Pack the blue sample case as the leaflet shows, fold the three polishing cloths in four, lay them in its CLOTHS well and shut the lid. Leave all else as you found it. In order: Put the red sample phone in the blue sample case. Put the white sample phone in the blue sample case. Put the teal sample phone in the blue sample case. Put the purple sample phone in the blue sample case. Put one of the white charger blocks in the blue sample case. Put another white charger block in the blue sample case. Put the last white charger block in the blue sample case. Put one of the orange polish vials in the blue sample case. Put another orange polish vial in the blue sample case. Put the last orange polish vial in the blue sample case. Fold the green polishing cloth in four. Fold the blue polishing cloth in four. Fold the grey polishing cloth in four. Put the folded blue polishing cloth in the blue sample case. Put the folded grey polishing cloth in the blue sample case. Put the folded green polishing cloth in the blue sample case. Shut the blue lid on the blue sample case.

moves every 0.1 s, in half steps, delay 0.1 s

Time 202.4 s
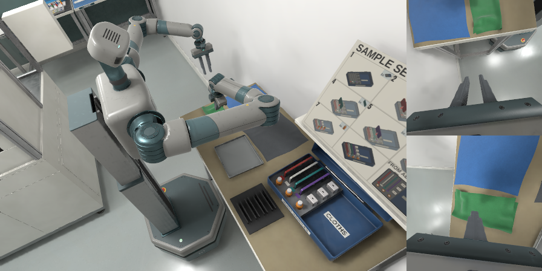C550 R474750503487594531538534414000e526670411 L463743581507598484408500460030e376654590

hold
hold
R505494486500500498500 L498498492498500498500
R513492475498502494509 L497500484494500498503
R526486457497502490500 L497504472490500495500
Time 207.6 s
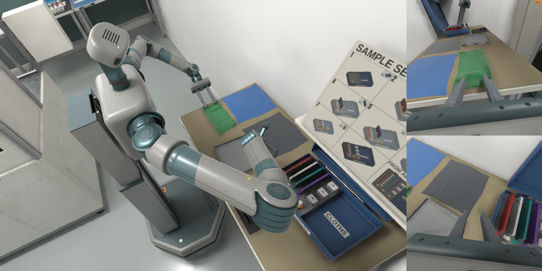C550 R535743412536586535569500428038e515651311 L463765526536546419409500459043e372681586

hold
L498506500502500500493
hold
L498506500502500502497
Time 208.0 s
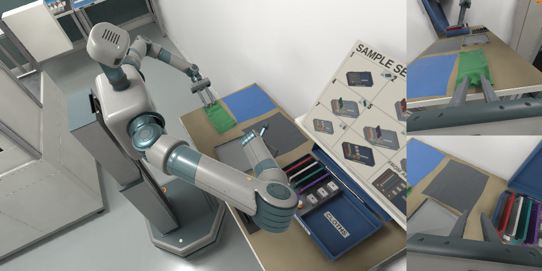C550 R535743412536586535569500428038e515651311 L463765525536546419409500459036e372681586

hold
L498506500502500500495
L498506500502500500500
L498508500502500500497
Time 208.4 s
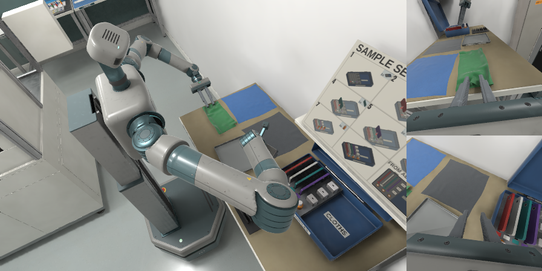C550 R535743412536586535569500428038e515651311 L463765525536546419409500459029e373681586

L498506500
L498506500502500502495
hold
L498508500502500500497
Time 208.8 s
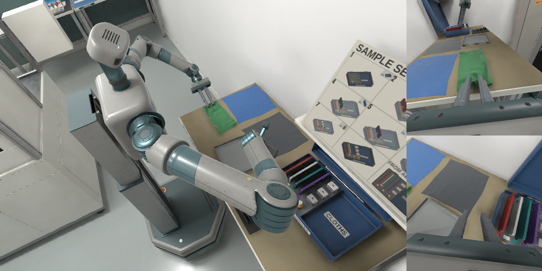C550 R535743412536586535569500428038e515651311 L463765525536546419409500459022e373681586

hold
L496506500502500500495
hold
hold
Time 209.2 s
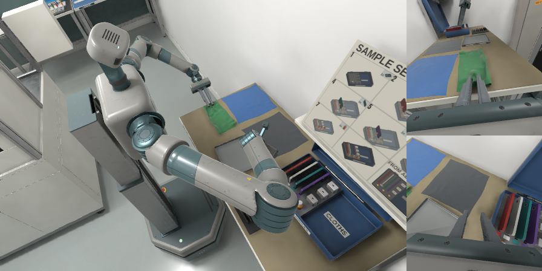C550 R535743412536586535569500428038e515651311 L463765525536545419409501460015e373681586

hold
L498508500502500502494
hold
L498506500
hold
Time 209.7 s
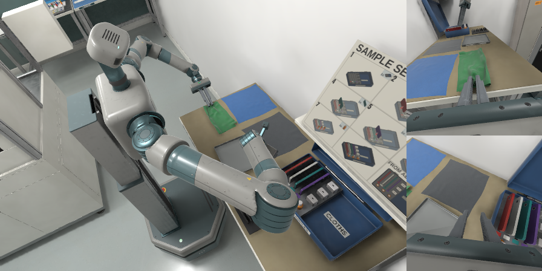C550 R535743412536586535569500428038e515651311 L463765525536545418409500460010e373681586

L498508500504500500495
L498508500504500500495
hold
L498506500
hold
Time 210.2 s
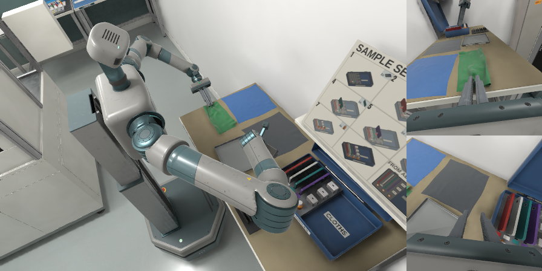C550 R535743412536586535569500428038e515651311 L463765525536546419408501460008e373681586

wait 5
L498498500500500500512
hold
hold
hold
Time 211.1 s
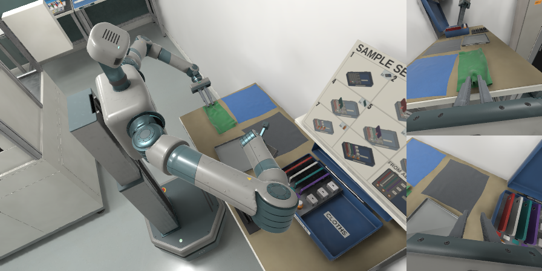C550 R535743412536587535569500428038e515651311 L463765525536546419408500460020e372681586

L498502500502500500512
L498506500
hold
L498506500
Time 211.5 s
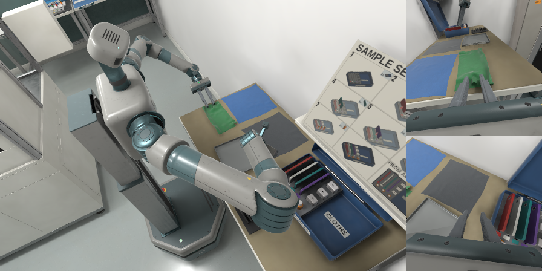C550 R535743412536586535569500428038e515651311 L463765525536546419408501460032e372681586

L498506500502498502512e498508498
Le496508498
hold
L496506498502500500500
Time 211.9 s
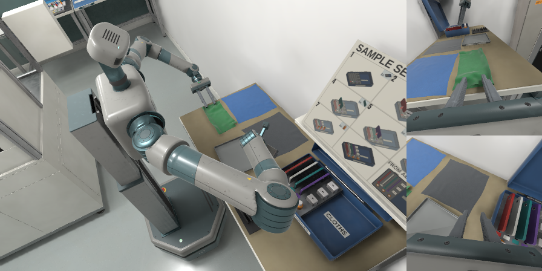C550 R535743412536586535569500428038e515651311 L463765526536546419409500459044e372681585

L496506498502500500508
hold
hold
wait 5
L496498498502500502497
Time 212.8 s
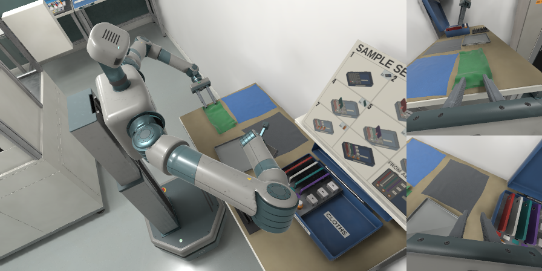C550 R535743412536586535569500428038e515651311 L463765526536546419409500459051e372682585

L496490498504500502494
L496476498506500502500
L494464492508502502497
L493460480512502505500
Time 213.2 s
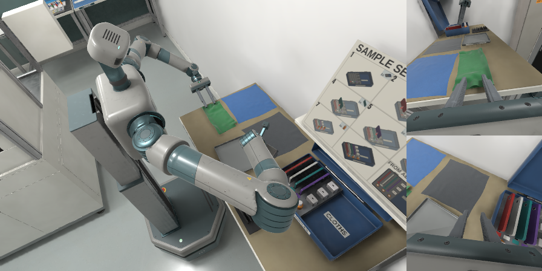C550 R535743412536587535569500428038e515651311 L463763525536548420409500459045e371680586

L492464466516500507497
R498500498 L490472451518500509500
L489480443520500509500
L489484445520500507500
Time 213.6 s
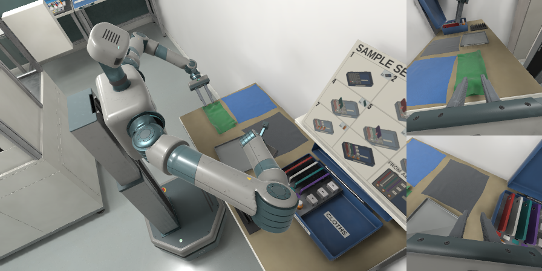C550 R535743412536586535569500428038e515651311 L462758521534555424409500459039e369675587

L490486451518500507497
L492488462514500505500
L493490472510500505500
L495494484
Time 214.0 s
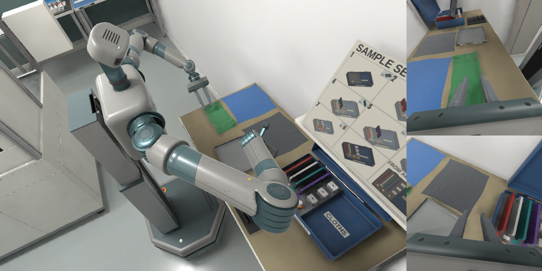C550 R535743412536586535569500428038e515651311 L460755512531565430409500459036e370671588

hold
hold
hold
L498502492502500500500
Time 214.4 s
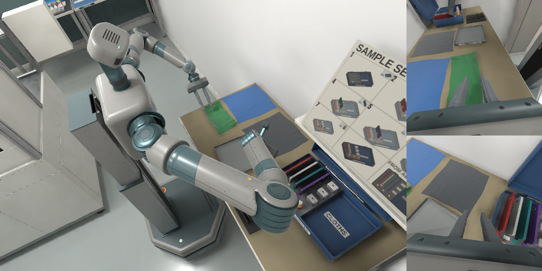C550 R535743412536587535569500428038e515651311 L460755510531567432409500459036e371670588

L499506482504500502500
L498510470508500502500
L496514460510500505500
L496520452512500505500
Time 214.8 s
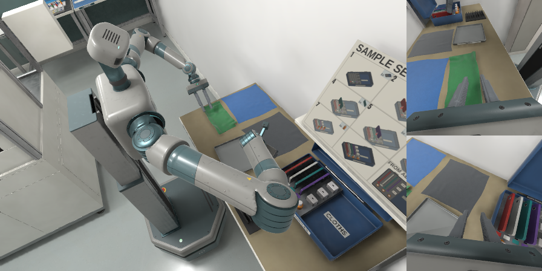C550 R535743412536587535569500428038e515651311 L460756507530569434409500459036e373671588

L495526446512500505500e554510499
L498532454510500503500
L498536468506500502500
L499534480
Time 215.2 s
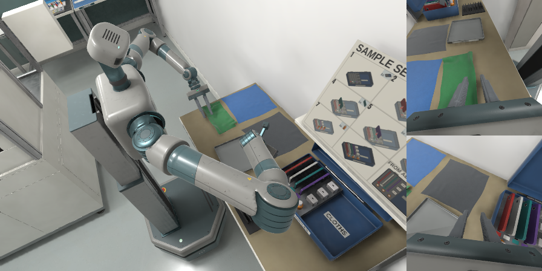C550 R535743412536586535569500428038e515651311 L460761499528573438409500459036e381672588

L499528490
L498516494
hold
hold
